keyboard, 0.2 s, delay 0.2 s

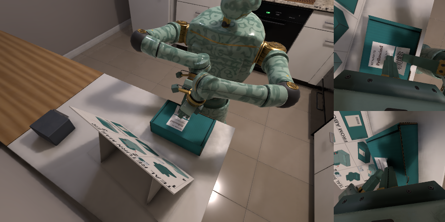R 79 567 505, -37 69 -62, 35 72 60, 0. L 69 563 455, -31 94 15, 50 2 87, 0. Base. Camera 1469, 1 76 65, 100 -1 0

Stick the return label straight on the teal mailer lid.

R> x1
